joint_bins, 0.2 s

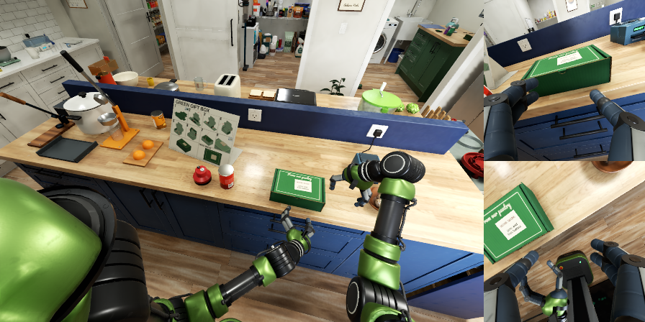R joints -3 32 97 38 -104 123, 653 -130 1121, 14 -1 -99, -26 -97 -3, 79, tips 0 -49 146, 12 48 147, -12 47 147. L joints -37 -7 102 -18 -29 100, 573 1 992, 95 21 -21, 13 -92 -36, 79, tips 0 48 146, 12 -47 147, -12 -47 147. Torso joints 709. Base. Head 25 45. Camera 108 34 1718, 64 30 -71, 42 -91 0

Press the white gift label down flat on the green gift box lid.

128 128 128 128 128 128 161 128 128 128 128 128 128 128 128 128 126 116 149 130 119 126 161 128 128 128 128 128 128 128 128 128 128 128 128 128 128 128
